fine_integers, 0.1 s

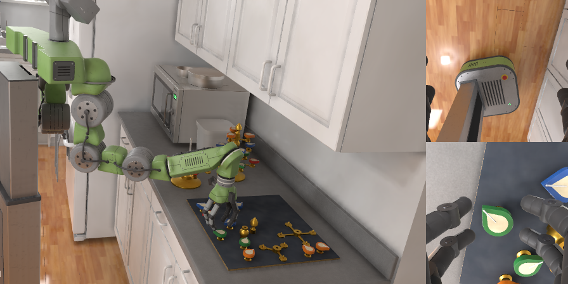R 440 -489 64, 0 0 -100, 100 1 0, 46, tips 18 -31 147, 18 31 147, -18 31 146, -18 -31 147. L 164 532 35, 0 0 -100, 98 -21 0, 126, tips 18 74 147, 18 -74 147, -18 -74 147, -18 74 147. Base. Camera -496 -1610 893, 57 74 -35, 81 -57 13
43983,-48926,6441,-22079,-22320,51,4570,1842,-3086,14676,1842,3084,14659,-1842,3139,14648,-1842,-3147,14662,16363,53207,3540,-24398,-19785,-3,12610,1842,7400,14658,1842,-7407,14654,-1842,-7407,14654,-1842,7407,14654,0,0,0

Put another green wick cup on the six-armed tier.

43983,-48954,5331,-21945,-22476,4,4560,1842,-3038,14665,1842,3093,14681,-1842,3110,14644,-1842,-3117,14658,16358,53210,3537,-24409,-19793,-8,12610,1842,7400,14657,1842,-7408,14654,-1842,-7407,14654,-1842,7408,14653,4,2,0
